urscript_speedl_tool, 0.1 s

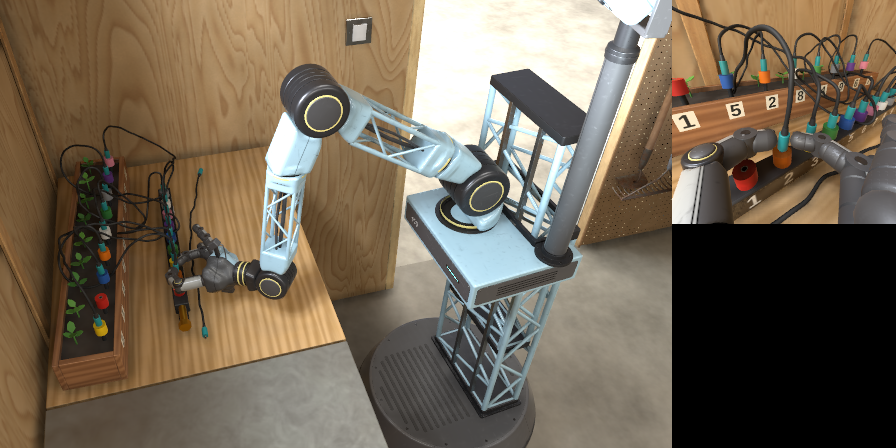R -390 1119 1108, -95 15 26, 27 6 96, 15, tips 0 -20 158, 30 124 158, 0 18 160, -30 122 159. Base. Camera 2073, 1 66 75, 100 -2 0

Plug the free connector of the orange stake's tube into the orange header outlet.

speedl(in_tool([0.003, 0.003, 0.001, 0.00, 0.00, 0.00]), a=5)
rq_move(231)
set_thumb([0.000, 0.000, 0.000])
set_index([0.000, 0.000, 0.000])
set_middle([0.000, 0.000, 0.000])
set_ring([0.000, 0.000, 0.000])
set_base([0.000, 0.000, 0.00])
